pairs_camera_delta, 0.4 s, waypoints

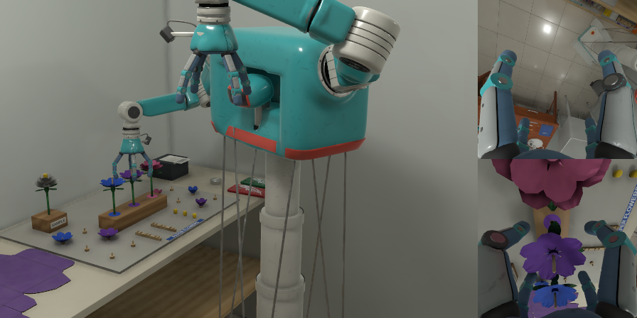R -358 53 2011, 1 99 17, 26 16 -95, 95, tips 0 -54 123, 54 0 123, 0 54 123, -54 0 123. L -44 -121 1094, 0 96 29, -57 -23 78, 126, tips 0 73 123, 73 0 123, 0 -73 123, -73 0 123. Base. Camera 1590, 0 -96 -29

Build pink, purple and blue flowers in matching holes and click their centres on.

R: position x=-2 y=-55 z=-27 rotation rx=+0.1 ry=+2.6 rz=+0.3 grip=+1 thumb thumb_x=+0 thumb_y=+0 thumb_z=+0 index index_x=+0 index_y=+0 index_z=+0 middle middle_x=+0 middle_y=+0 middle_z=+0 ring ring_x=-1 ring_y=+0 ring_z=+0 | L: position x=+0 y=+0 z=+0 rotation rx=+0.1 ry=+0.0 rz=-0.1 | base forward=+0 left=+0 turn_left=+0.0
